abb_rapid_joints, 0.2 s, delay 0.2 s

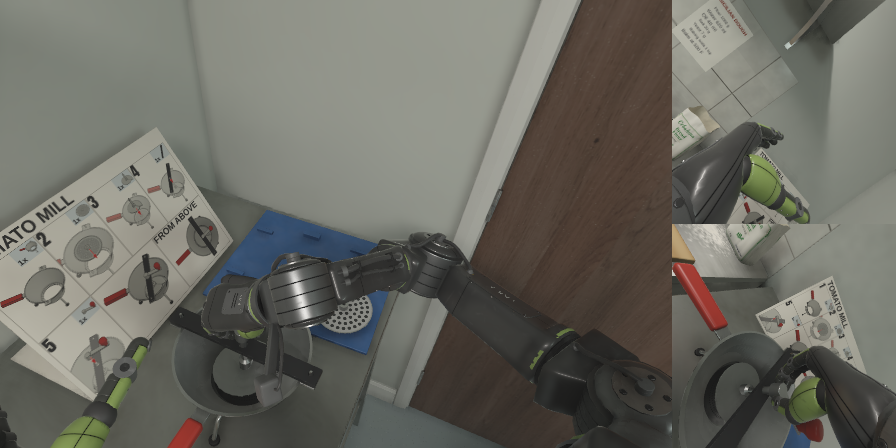R joints 77 27 -58 109 44 -104 31, 517 -108 167, 14 -33 -93, 91 40 -1, 12, tips 16 32 124, 24 61 125, 8 57 125, -10 43 56, -22 42 51. L joints 58 30 -30 135 9 -78 132, 497 98 413, 64 -76 12, -75 -65 -10, 96, tips 15 12 123, 21 -106 124, 4 -106 125, -13 -107 122, -28 -104 102. Torso joints 429. Camera 239 135 727, 35 -64 -68, -84 -54 7
T_ROB_R: MoveAbsJ [76.9,27.1,-58.4,109.4,44.4,-104.2,31.3], vmax, fine, tool0;
T_ROB_R: g_MoveTo 11.7;
T_ROB_R: Set_thumb [16.0,32.2,124.4];
T_ROB_R: Set_index [23.7,61.0,125.2];
T_ROB_R: Set_middle [8.2,56.9,125.5];
T_ROB_R: Set_ring [-9.9,43.1,55.8];
T_ROB_R: Set_little [-21.7,41.8,50.9];
T_ROB_L: MoveAbsJ [58.0,29.9,-29.9,135.1,9.1,-77.6,131.5], vmax, fine, tool0;
T_ROB_L: g_MoveTo 96.0;
T_ROB_L: Set_thumb [15.0,12.0,123.1];
T_ROB_L: Set_index [21.1,-105.6,124.2];
T_ROB_L: Set_middle [4.0,-106.2,125.3];
T_ROB_L: Set_ring [-12.6,-106.9,121.5];
T_ROB_L: Set_little [-28.2,-104.4,102.2];
Set_torso [429.3];

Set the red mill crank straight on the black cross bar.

T_ROB_R: MoveAbsJ [75.9,27.3,-59.1,109.5,43.6,-103.5,31.5], vmax, fine, tool0;
T_ROB_R: g_MoveTo 0.0;
T_ROB_R: Set_thumb [18.3,61.2,112.4];
T_ROB_R: Set_index [21.1,47.2,120.2];
T_ROB_R: Set_middle [5.5,42.1,117.7];
T_ROB_R: Set_ring [-10.0,42.6,56.0];
T_ROB_R: Set_little [-21.0,41.0,51.6];
T_ROB_L: MoveAbsJ [57.9,29.9,-30.0,134.8,9.1,-77.3,131.5], vmax, fine, tool0;
